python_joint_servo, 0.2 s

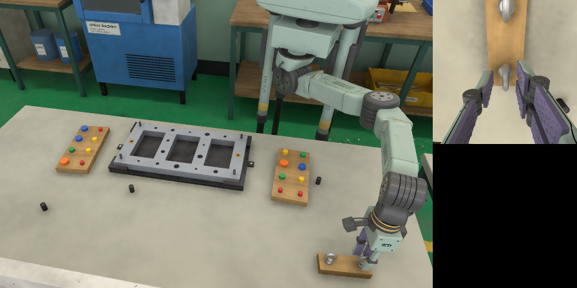R joints -65 100 88 57 82 97 75, 759 383 59, 0 0 -100, -93 -37 0, 28. Torso joints 572. Base. Camera 1320 262 806, -67 -35 -66, -47 88 1
arm.servo_j([-1.130, 1.753, 1.542, 0.999, 1.434, 1.693, 1.306])
arm.gripper.move(0.028)
torso.move(0.572)
base.move(0.000, 0.000, 0.000)

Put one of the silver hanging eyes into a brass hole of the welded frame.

arm.servo_j([-1.133, 1.740, 1.548, 1.008, 1.441, 1.679, 1.302])
arm.gripper.move(0.000)
